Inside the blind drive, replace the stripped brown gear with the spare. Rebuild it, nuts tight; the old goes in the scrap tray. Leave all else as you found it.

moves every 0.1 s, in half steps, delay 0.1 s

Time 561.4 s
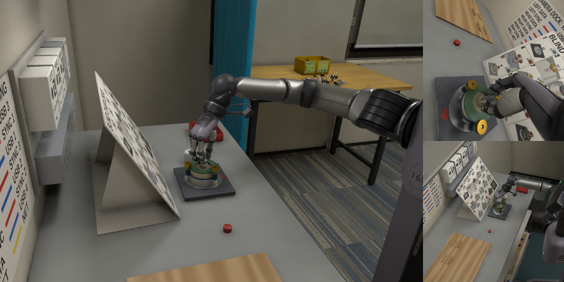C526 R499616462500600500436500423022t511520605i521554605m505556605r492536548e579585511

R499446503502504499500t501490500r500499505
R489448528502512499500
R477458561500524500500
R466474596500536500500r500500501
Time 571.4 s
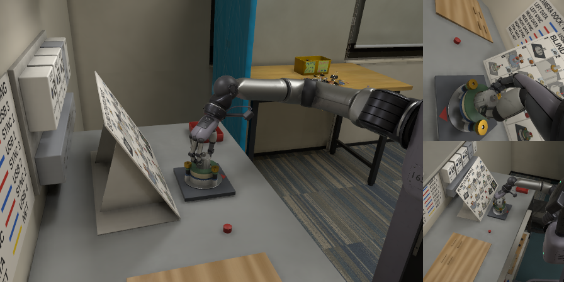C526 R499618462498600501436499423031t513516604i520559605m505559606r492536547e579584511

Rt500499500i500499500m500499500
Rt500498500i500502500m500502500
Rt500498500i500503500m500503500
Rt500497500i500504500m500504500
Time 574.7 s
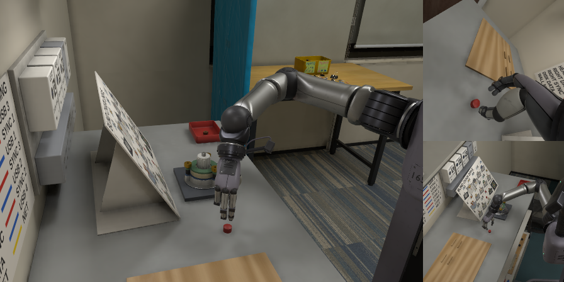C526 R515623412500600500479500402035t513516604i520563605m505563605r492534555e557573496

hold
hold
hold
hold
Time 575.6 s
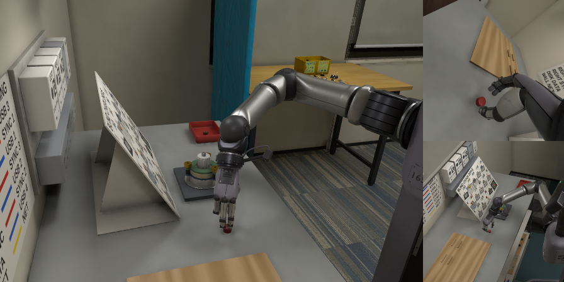C526 R514629412500600500480500402035t513516604i520563605m505563605r492534555e557573496

R502524499
R502516499
hold
hold
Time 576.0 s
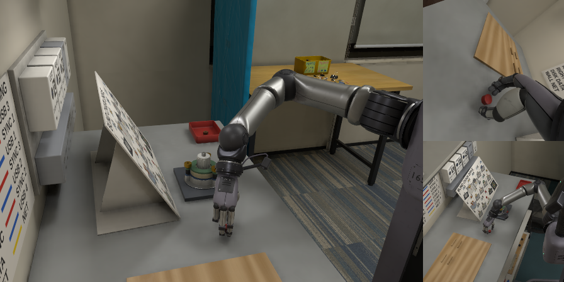C526 R514634412500600500480500402035t513516604i520563605m505563605r492534555e556574495

hold
Rt500504500i500496500m500496500
Ri500495500m500495500
Rt500504500i500495500m500495500
Rt500504500i500495500m500495500
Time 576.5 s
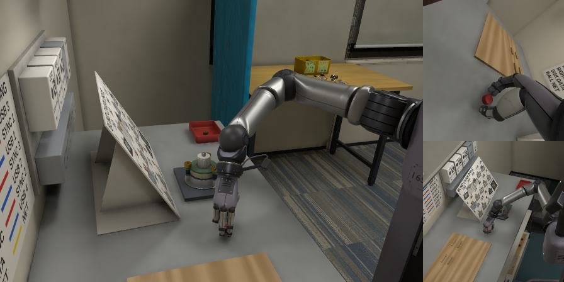C526 R514634412500600500480500402029t513518604i520560605m505560605r492534555e556574495

Ri500495500m500495500
Rt500503500i500495500m500495500
Rt500503500i500495500m500495500
Rt500504500i500495500m500495500
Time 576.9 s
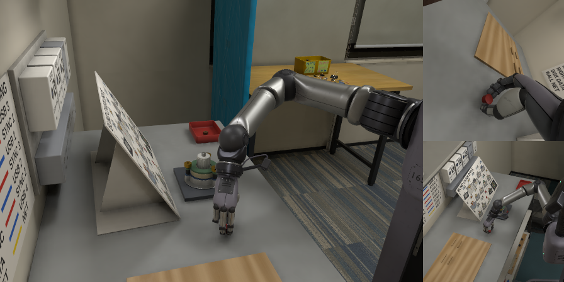C526 R514634412500600500480500402020t513522604i520554605m505554605r492534555e556574495

Ri500495500m500495500
Rt499500500i500499500m500499500
Rt500509498i499496499m500496498r500500499
Rt502519494i498492497m499492496r500500497
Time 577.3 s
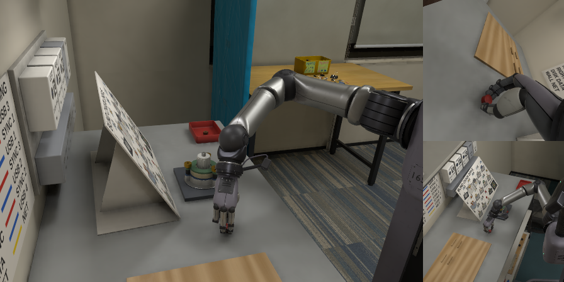C526 R514634412500600500480500402015t513523605i520550606m505550606r492534555e556574495

Rt503526490i498488495m499489494
Rt503524491
Rt502523491i498487495m500488494r500500498
Rr500500498
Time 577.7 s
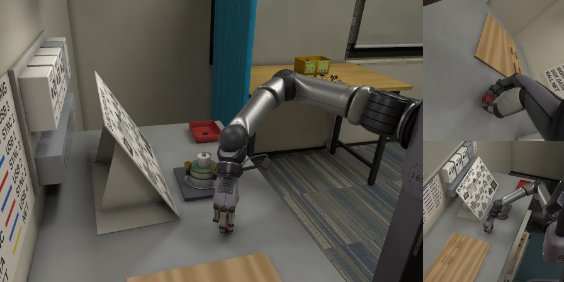C526 R514634412500600500480500402011t513526604i520550605m505549605r492534552e556574495

Rr500500498
Rr500500498
hold
R501492497r500500498
R501484497
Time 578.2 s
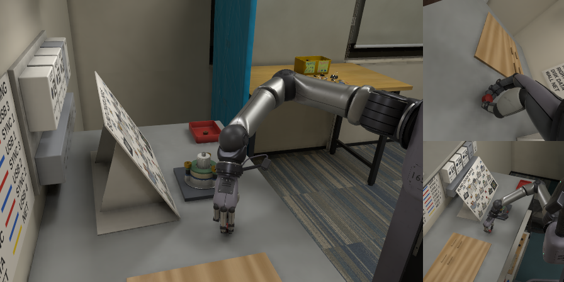C526 R514634412500600500480500402011t513526604i521549605m506549605r492534550e556574495

R501478497
R502474499r500501499
R500470500
R500466500
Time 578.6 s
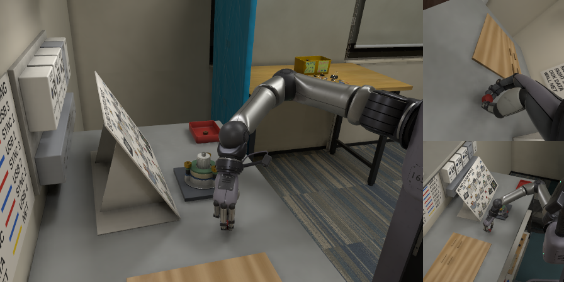C526 R514631412500600500480500402011t513526604i521549605m506549605r492534548e557574496

R502472499
Rr500501499
hold
hold
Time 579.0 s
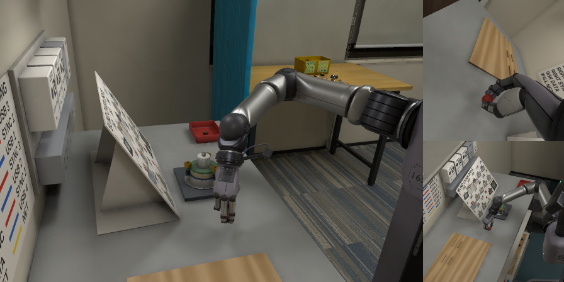C526 R514627412500600500480500402011t513526604i521549605m506549605r492535547e557573496

hold
R499480498
R500460500500504500500
R500434500500508500500t503524491i497487495
R499418507499510498500
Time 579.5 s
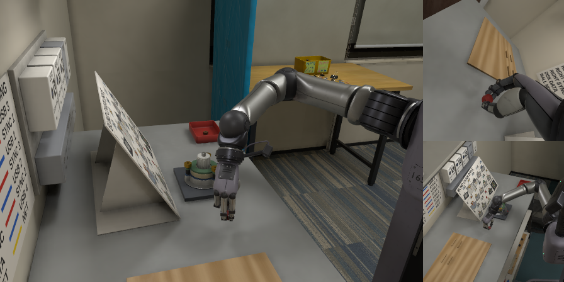C526 R514624412500600500479500402011t513526604i521549605m506549605r492536547e557573496

R493412526499514498500
R487420549500520500500
R477444579500526500500
R469468603500530500500
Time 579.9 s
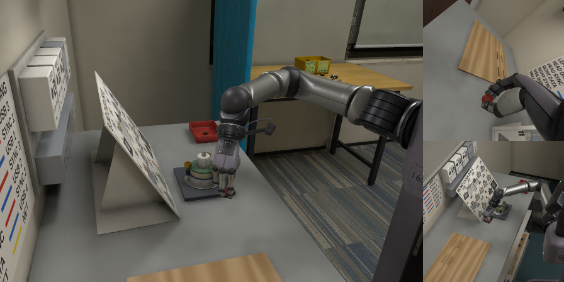C526 R513610416500600500471500404011t514526604i521550605m506549605r492536547e560572499

R464486619501530497500
R462494625502530499500
R461498625502530499500
R461500623502530499500
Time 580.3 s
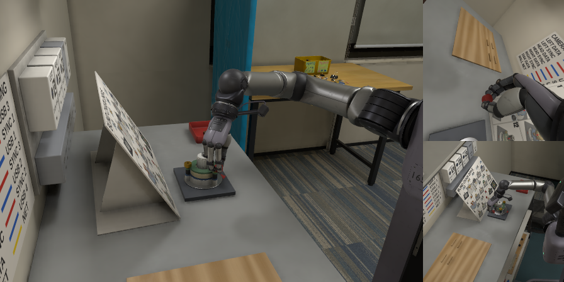C526 R507606435501600499455500411011t514526604i521550605m506549605r492536547e568578506

R466500614500526500500
R470500600500524500500
R477504574500518500500
R486510547502514499500
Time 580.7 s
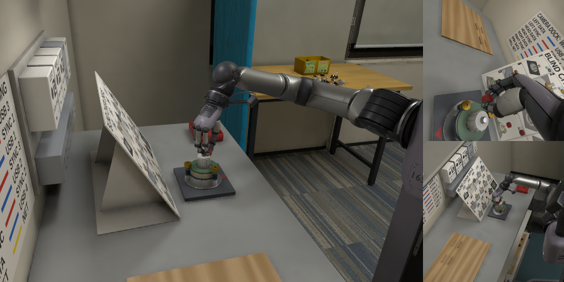C526 R501606455501600499441499419011t514526604i521550605m506549605r492536547e575583509

R492508524
hold
hold
hold
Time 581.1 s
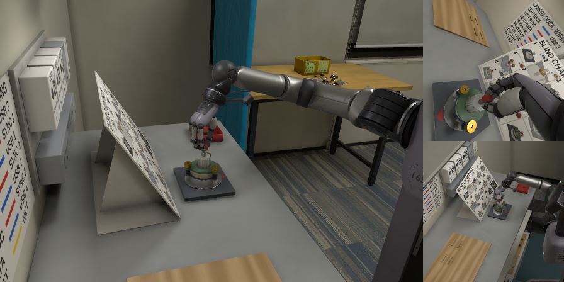C526 R499608462501600499436500423011t514526604i521550605m506549605r492536547e577584510

hold
R501504497
R501508497500502500500
R501510497
R501512497
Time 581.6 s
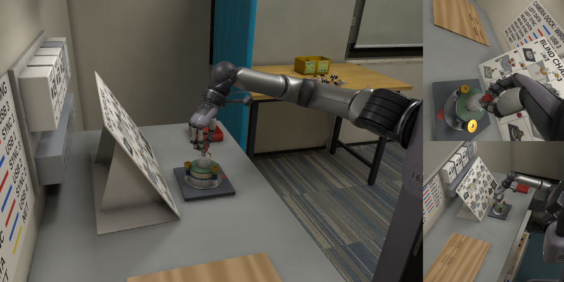C526 R499609462501600499436500423011t514526604i521550605m506549605r492536547e577584510

R502512499
R502512499
hold
hold
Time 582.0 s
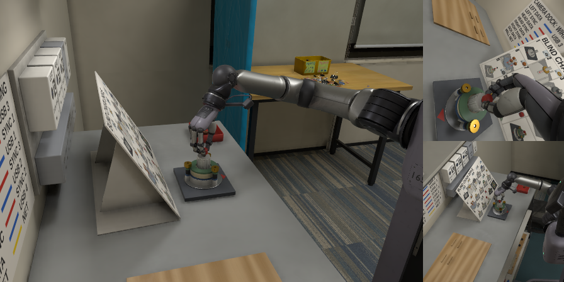C526 R499611462501600499435500424011t514526604i521550605m506550605r492536547e577584510

hold
hold
R501502497
R501506497
R502510499
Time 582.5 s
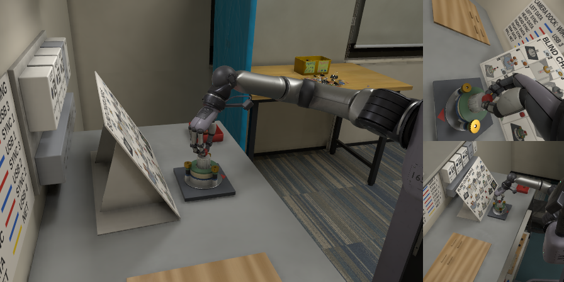C526 R499611462501600499435500424011t514526604i521550605m506550605r492536547e577584510

R502510499
R502512499
R502516499
R500514500499500498500t503524490m499489495
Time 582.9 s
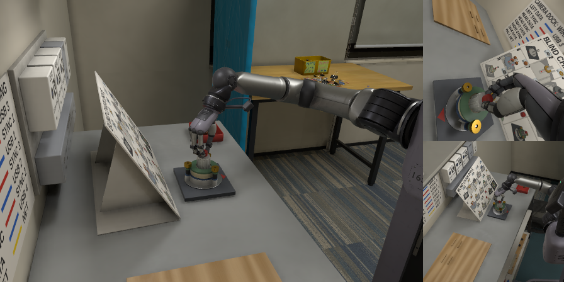C526 R499612462500600499435500424011t514526604i521549605m506550605r492536547e578584510

R502512499
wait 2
R502508499
R502502499
R501498497
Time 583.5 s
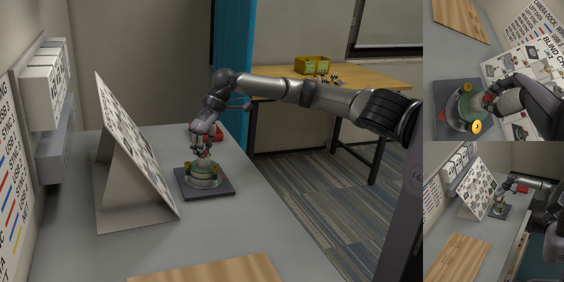C526 R499613462500600498435499424011t514526604i521549605m506550605r492536547e578585510

R501494497
hold
R501494497
hold
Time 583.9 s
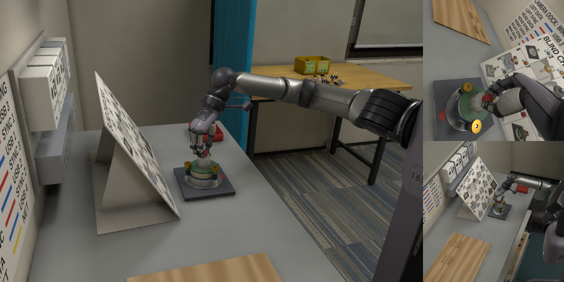C526 R499612462501600499435500424011t514526604i521549605m506550605r492536547e577585510

hold
R501496497t501512496i498493497m499494497
R502498499t500501500i500499500m500499500
R502500499t500499500i500501500m500502500
R502500499t500498500i500503500m500503500
R502498499t500497500i500504500m500504500
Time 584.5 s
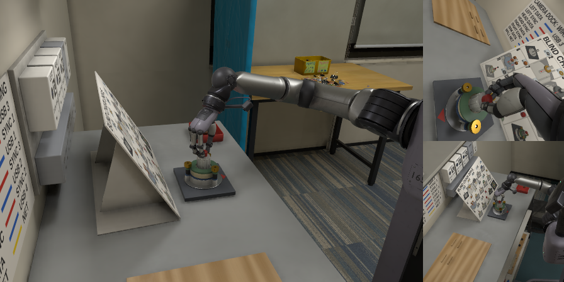C526 R499612462501600499435500424015t514524605i521551606m506551605r492536547e578584510

R501494497t500493500i500509500m500509500r500499502
R501486497t499486500i500516500m500516500r500499504
R501474497t499479500i499522500m500522500r500499504
R502456499t499475500i499525500m500525500r500499505
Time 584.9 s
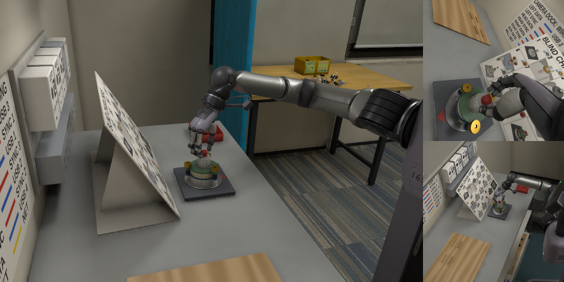C526 R499611462501600499435500424037t513514605i521564606m506564606r492535549e577584510

R502438499t500483500r500499505
R504422498
R512412496
R530410494r500500501
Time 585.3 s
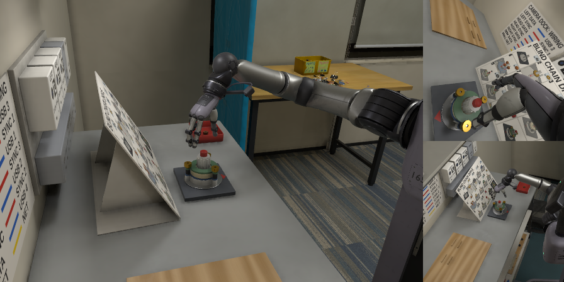C526 R499600462501600499435500424079t513494605i520585606m506584606r492534555e575583510

R550414493
R569424490
R576434491
R567450491
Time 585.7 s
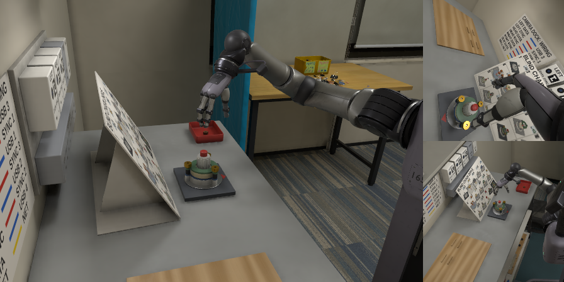C526 R507586461501600499435500424079t513494605i520585606m506585606r492534555e575582509

R552462492
R530478494
hold
hold
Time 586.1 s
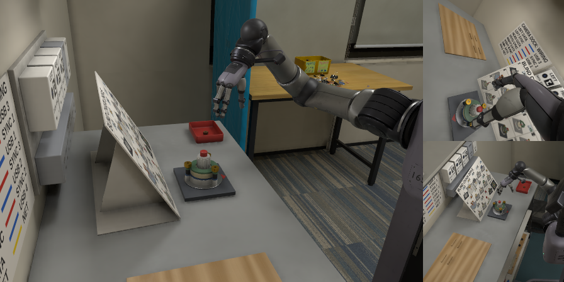C526 R516580460501600499435500424079t513494605i520585606m506585606r492534555e576583510

hold
hold
hold
hold
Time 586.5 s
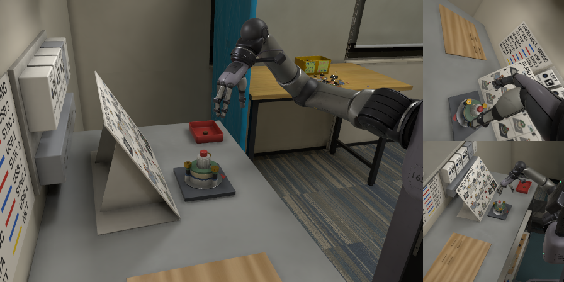C526 R516580460501600499435500424079t513494605i520585606m506585606r492534555e577583510

hold
hold
hold
hold
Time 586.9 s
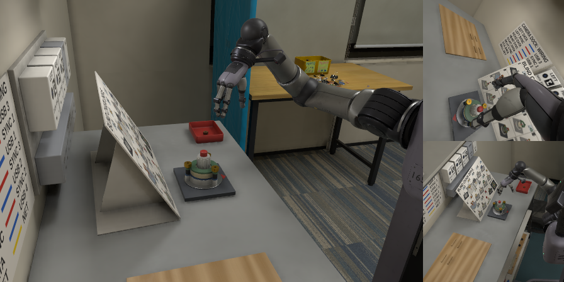C526 R516580460501600499435500424079t513494605i520585606m506585606r492534555e576583510

done
